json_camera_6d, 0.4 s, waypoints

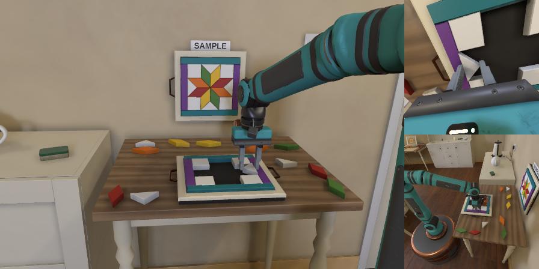R 144 95 925, -2 95 31, -100 1 -10, 37. Base. Camera 424, 1 -95 -31
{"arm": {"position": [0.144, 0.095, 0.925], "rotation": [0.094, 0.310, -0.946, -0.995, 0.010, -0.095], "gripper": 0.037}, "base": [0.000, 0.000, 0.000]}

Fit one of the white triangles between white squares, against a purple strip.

{"arm": {"position": [0.144, 0.095, 0.925], "rotation": [0.094, 0.309, -0.947, -0.996, 0.019, -0.093], "gripper": 0.052}, "base": [0.000, 0.000, 0.000]}
